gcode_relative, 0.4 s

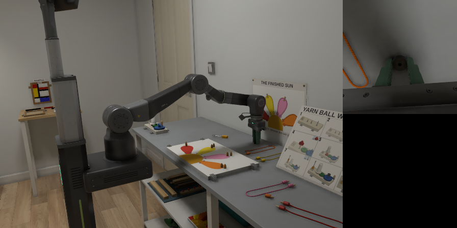R 819 -49 15, -1 0 -100, 19 98 0, 26. Base. Camera -235 -1289 551, 39 89 -22, 91 -41 -6

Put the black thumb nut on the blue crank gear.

G91 G1 X-1.4 Y-0.9 Z9.8 A0.0 B0.0 C0.0 S18.4
